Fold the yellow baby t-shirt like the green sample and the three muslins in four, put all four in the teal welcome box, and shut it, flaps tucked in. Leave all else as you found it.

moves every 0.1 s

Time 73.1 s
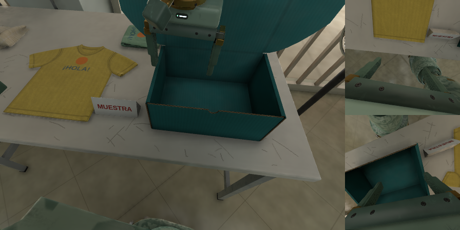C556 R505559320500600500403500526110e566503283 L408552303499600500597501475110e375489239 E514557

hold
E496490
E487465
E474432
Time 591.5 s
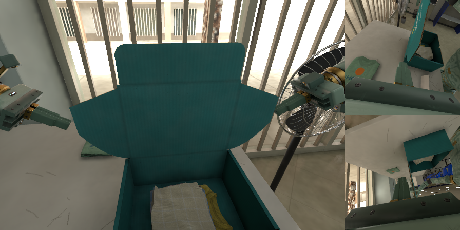C530 R571554348418558497504500400000e620534278 L435554332580558516521499402000e377555260 E492530

R491502501 L509502504501500499500
R489501499 L511502503
R487501499 L513501502
R485501499 L515500502
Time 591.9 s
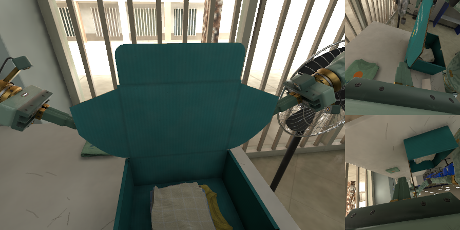C530 R566555348418558497503500400000e619535279 L440555334580558517521500402000e379556262 E492530

R485500498 L515500502
R487500498 L512500501
R491500498 L509500500
L505500500
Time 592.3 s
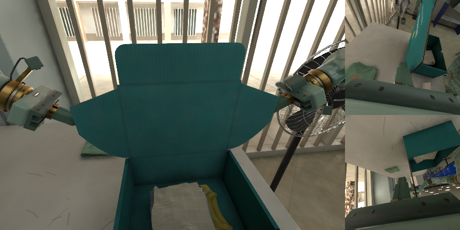C530 R561555348418558497503500400000e619535279 L445555335580558517521500402000e381557264 E492530

R499499499
hold
hold
R498499497 L502499498
R496500495 L505499496
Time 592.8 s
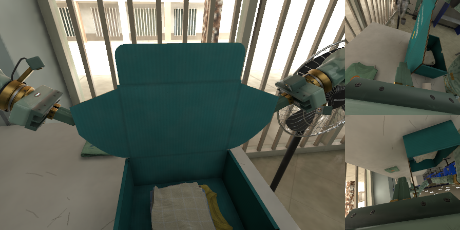C530 R560555347418558497503500400000e619535279 L446555335580558517521500402000e381557265 E492530

R495500493 L507499494
R495499492 L507499493
R497499491501500501500 L505499492
R498499490 L504499492500500499500
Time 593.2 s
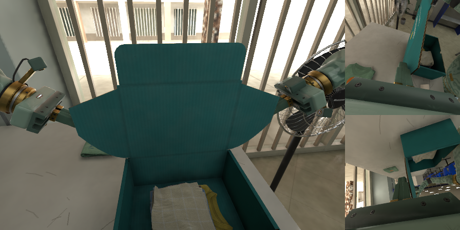C530 R558555344418557498503501400000e621536277 L448555332580558517521500402000e380557264 E492530

R500499489 L503499490
R501499489 L502500489
R502500489 L501499489
R502500489 L501499489
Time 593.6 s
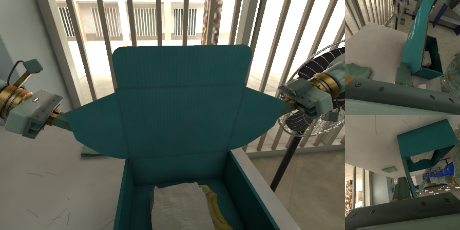C530 R558555340418557498503501400000e624537273 L449555328580557517521500402000e378558261 E492530

R501499489 L502499489
R500499489 L502500489
R499499489 L503499489
R499499489 L504499489
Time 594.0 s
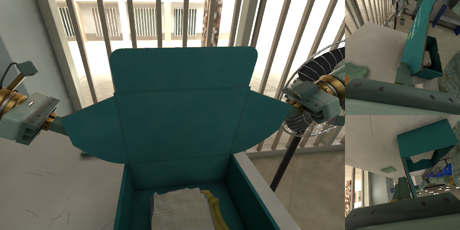C530 R558555335418557498503501400000e626538269 L450555323580557517521500402000e376558258 E492530

R498499489 L504500490
R498500489 L505500490
R498500490 L506499490
R497499490 L506499491
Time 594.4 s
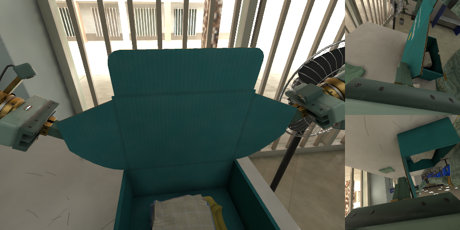C530 R558555331418557498503501400000e628538266 L453555319580557517521500402000e375559256 E492530

R496499490 L506500492
R495499490 L506500492
R496500492 L505499493
R498500494 L504499495
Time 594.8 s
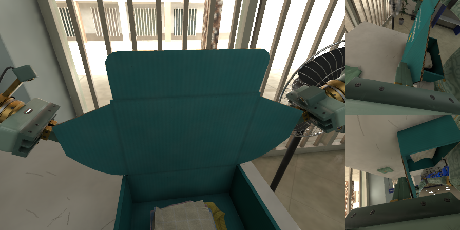C530 R556555327418557498503501400000e629539264 L455555316580557517521500402000e375559255 E492530

R499499497
hold
hold
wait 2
R503498502500500499500 L497498501
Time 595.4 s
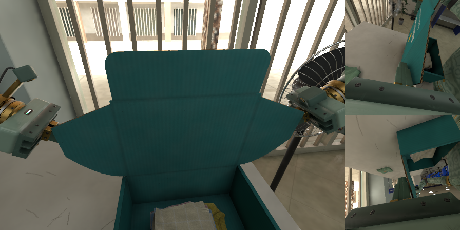C530 R555555327418557497504501400000e629539264 L455555316580557517521500402000e375559255 E492530

R506496506 L493497503500500501500
R509493509500500498500 L488495506500500502500
R511492510500500497500 L486494507500499503500
R512492509 L485494506
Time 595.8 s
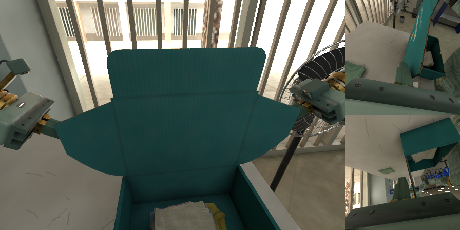C530 R560553331420560497504500400000e628537266 L450553319579559518522500402000e374557256 E492530

R513493507500500498500 L485495504499499502500
R514492505502498497500 L486495501499500503500
R515492503504495497510e497492504 L486494499500500504510
R517492502507491496507e497490504 L485493498500500504507
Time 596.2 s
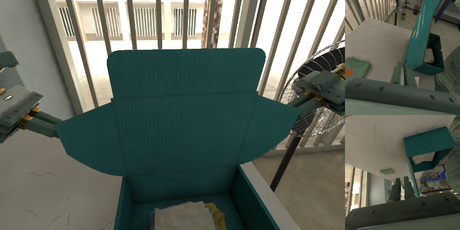C530 R566550333422563496509504401010e627535268 L444551319576563517522500402010e373554255 E492530

R519492501509489496500 L484494497499499504500
R519492501510488496504 L485495497498500505500
R518492501510488496506 L486494497499500505506
R515493500510488496500 L489495496499500505500
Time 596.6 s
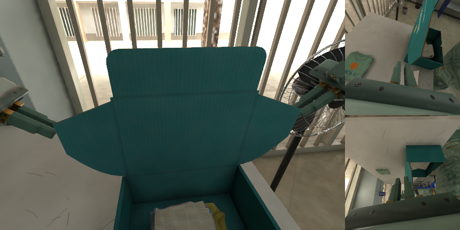C530 R575546333427568492527518405010e625531270 L437548318571568517522500403010e372550254 E492530

R510495499510488497500 L492496497499500504500
R506497499511488498500 L496497498499500503500
R503498499512487499505 L498498498499500502505
R501498498512487499500 L500498498500500502500
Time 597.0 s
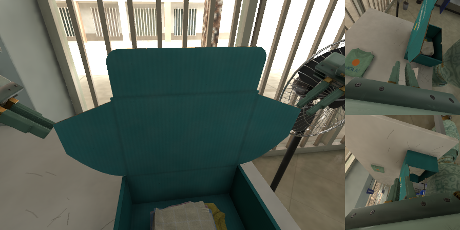C530 R577545333431572491545533417015e624530271 L436547317568571515522500403015e372547254 E492530

R501499498512487500500 L500498498500500502500
R501498498512486500500 L500498497500501502500
R501499498512487500505 L500498497500501502505
R501499498511487500500 L499498497
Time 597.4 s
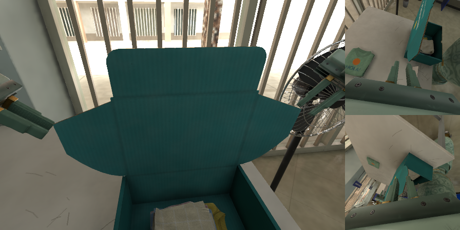C530 R577544332433573490560546435020e624529271 L436547316566573515521500402020e372546254 E492530

R501498498511487500500 L499499497499500501500
R501498498512487500500 L500499498499500502500
R501499498512487500504 L500498498500500502504
R501499498512487500500 L500498498500500502500
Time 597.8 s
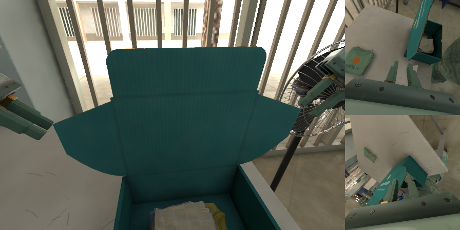C530 R578544332435575490571556457024e624529271 L435546315564575514521500402024e372545254 E492530

R500499498512486500503 L500499497500500502503
R500499498512486500500
R500499498511488500500 L500499498500501501500
R500499498507493500500
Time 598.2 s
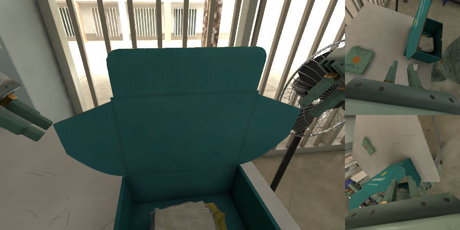C530 R578544331437577491577561482027e624529271 L435546315563576514521500402027e372544254 E492530

hold
hold
R501500499505494501503 L500499499499500501503
R501500499510489501504 L500499498499499502504
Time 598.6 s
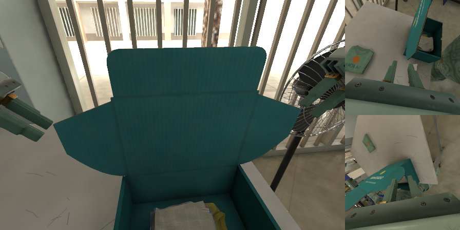C530 R578544331437577492578562491031e624529270 L435546315562577513521500402031e373544255 E492530

R501499499511487501500 L500499498499500502500
R500499498511486501500 L500499498
R499499498511486500500 L500499498500500502500
R500500498511486500500 L500499498500500502500
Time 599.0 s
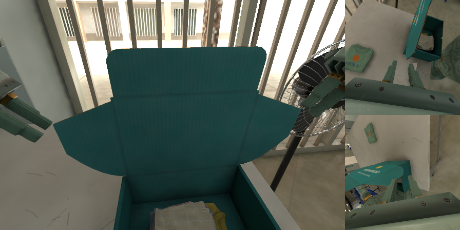C530 R578544331438578492576562518031e624529270 L435546314560579513521500402031e373543255 E492530

R500499498511485500500 L501498498
R500499498511486500504 L501499499500500501504
R499499498511486500500 L501499499500500502500
R499500498510486500500 L501499498499501502500
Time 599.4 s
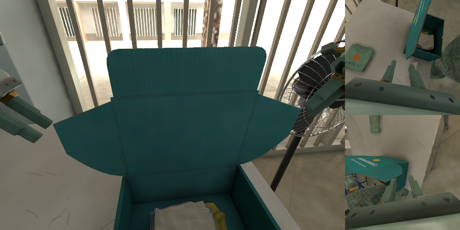C530 R578544330440580492570557544035e624528270 L436545314558580512521500402035e373542256 E492530

R499500498510486500500 L501499498
R499500498511486500500 L501499499500500501500
R498499498511485500500 L501499499500500502500
R498499498511485500504e500496497 L501499498500500502504
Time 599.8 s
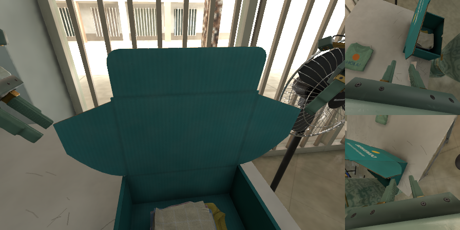C530 R577544330442581492557548567038e624528270 L436545313557582511520500402037e374541256 E492530

R499499498510486500500
R499499498510486500500 L501499499500500501500
R498500498511486500500 L501499499500501502500
R499500498511486500500 L501499499500501502500
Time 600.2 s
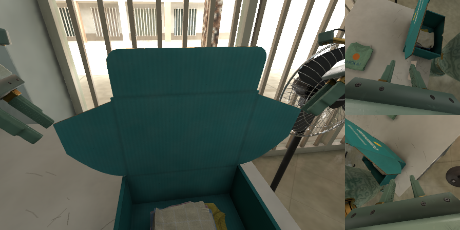C530 R576544329444582493543537582039e624527269 L437545313555583511519500402039e374540257 E492530

R499499498510485500500 L502499498499500502500
R498499498510485500500 L502500498499500502500
R498500498509485499500 L502500499500501502500
R498500498509485499500 L502499499500501502500
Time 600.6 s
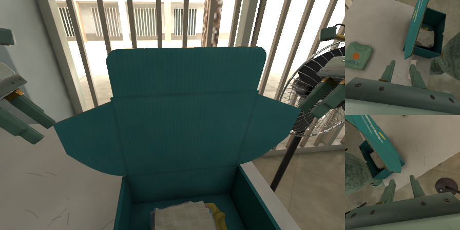C530 R576544328446584492520521596039e624527269 L437545313553585510519500402039e375539258 E492530

R497500498510485499500 L502499499
R497500498510485500500 L502500499500500502500
R497500499509485500500 L502500499500501502500
R497501499509486499500 L502499499499501502500
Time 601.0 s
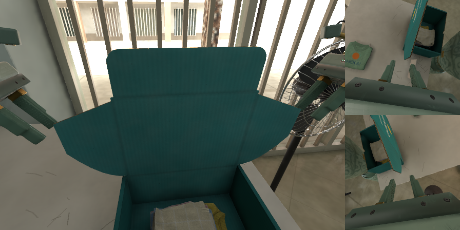C530 R574544328449586493498507600039e624526270 L438545313550586509518500402039e375538259 E492530

R497501499507489499500 L502499499499500502500
R498500498505492500500
R499499498503496500500
R500499499
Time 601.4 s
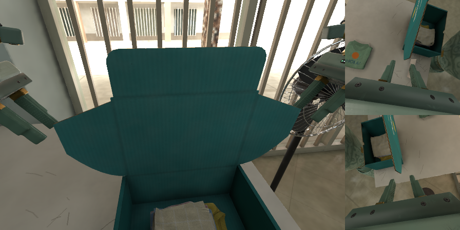C530 R574545328450586494488500599039e624526270 L439545313549587508518499402039e376537259 E492530

hold
hold
R498500499 L503500499
R495500498500501500497 L506500499501500500497
R491501497 L508500499
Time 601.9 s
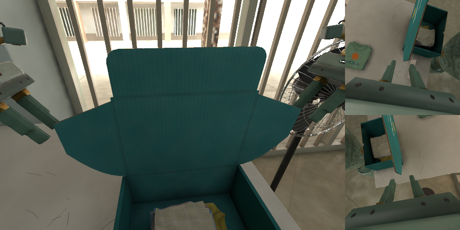C530 R573545327450586494488500599038e624527270 L440545313549587509518500402036e376537260 E492530

R490501496501501500497 L510500498
R489501496501501500500 L510501498501500500500
R489500496501502500500 L511501499501501500497
R489500495 L511500499501501500500
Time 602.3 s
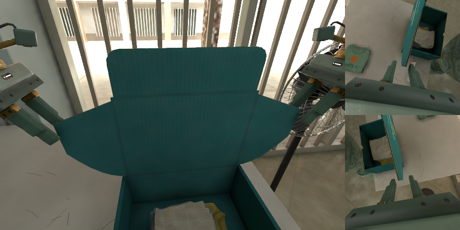C530 R567545326450587496491499600035e624527270 L445546312549587509517501401033e378537262 E492530

R489501496501501501496 L511500499
R489501496501501501500 L510500498501500500500
R490501496500502500500 L510501498501500500497
R492500497 L508501499501500500500
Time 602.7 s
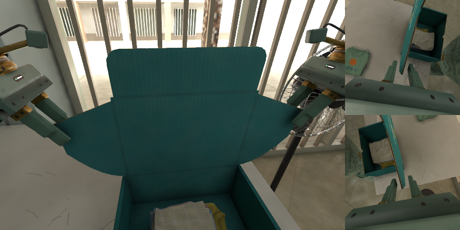C530 R562546324450587498493498600031e624528270 L450546312549587511517502401030e379537263 E492530

R494500498 L506500499
R497500499501500500500
hold
hold
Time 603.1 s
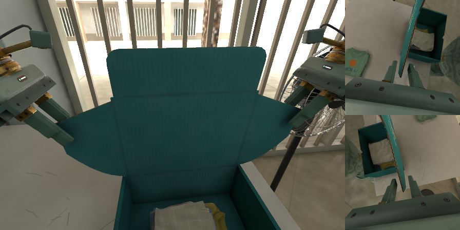C530 R561546324450587499493498600031e624528270 L451546312549587511517503401030e380537264 E492530

R500499499500500500469 L500499500500500500470
hold
hold
L500500499
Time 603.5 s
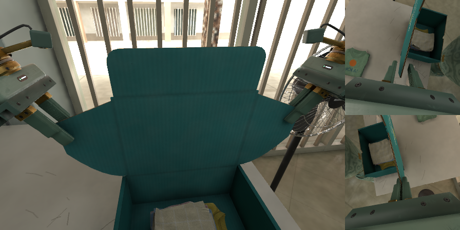C530 R561546324450587499493498600003e624528270 L451546312549587511517503401030e380537264 E492530

hold
hold
hold
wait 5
R500500499500502501500 L500499499500498500500
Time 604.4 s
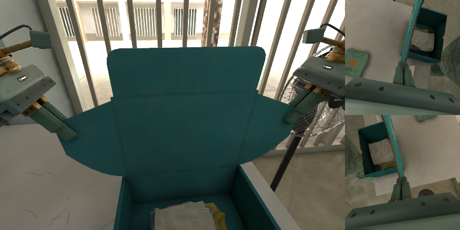C530 R561546324450587499493498600003e624528270 L451546312549587511517503401002e380537264 E492530

R500500498500505501500 L500499499500495500500
R500500498500508501500 L501499498500492500500
R499500498500509501500 L501499498500491500500
R499500498500510501500 L501499498501491499500
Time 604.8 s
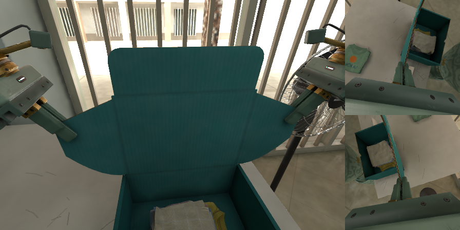C530 R561546323450586503503498600003e626529268 L451546311548587515527502404002e379537263 E492530

R499500498501510501500 L501500499501490499500
R499500499501510501500 L502499499500490499500
R499500499500510501500 L502499499500490499500
R498500499500510501500 L502499499500490499500
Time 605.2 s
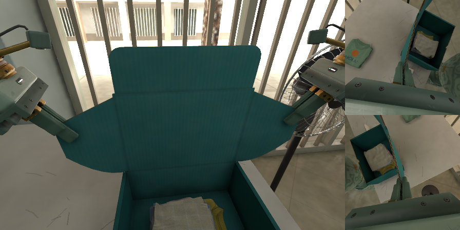C530 R561546323450586510515498599003e627530266 L452546311546586522539503408002e378536261 E492530

R498500498500510501500 L502499499500490499500
R497500499500510501500e503499493 L503499499500490500500
R497500499500510500500 L503500499500490500500
R497500499501511500500 L504500499500490499500
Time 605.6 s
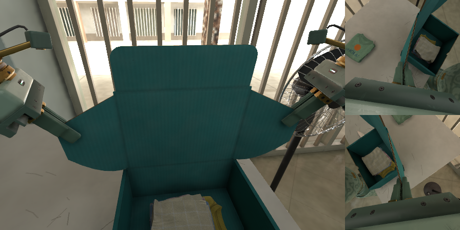C530 R560546322452586517531498595003e628530264 L453546311542586529554502416002e377534260 E492530

R497500499501511500500 L504500499500490500500
R497500499500510500500 L504499499501491500500
R496500498500509500500 L504500499500491500500
R496500498500510500500 L504500499500490500500
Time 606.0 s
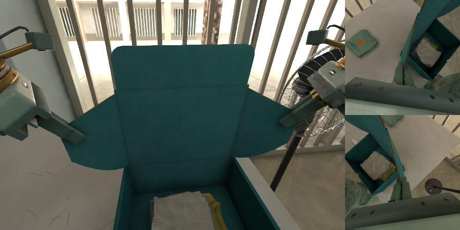C530 R558546322455586524545498589003e629530263 L454546311538586535565502424002e378532260 E492530

R496500498500510500500 L505500499500490500500
R495500498501510500500 L505500499500491500500
R495500499501510500500 L505500499500491500500
R496500499500507500500 L504500499500493500500
